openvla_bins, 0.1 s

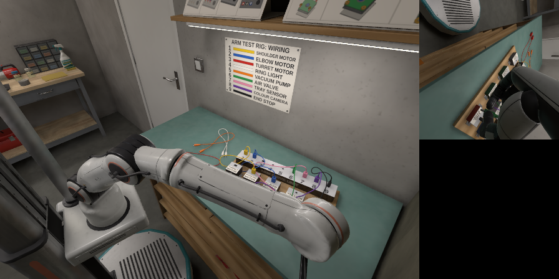R 268 271 614, 69 41 60, -63 -7 77, 0, tips 24 52 156, 26 78 158, 9 64 89, -14 61 79, -31 60 72. Base. Camera 731, -7 -80 -60

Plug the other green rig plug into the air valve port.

126 135 130 108 116 130 0 128 128 128 128 128 128 128 128 128 128 128 128 128 128 128 128 128 128
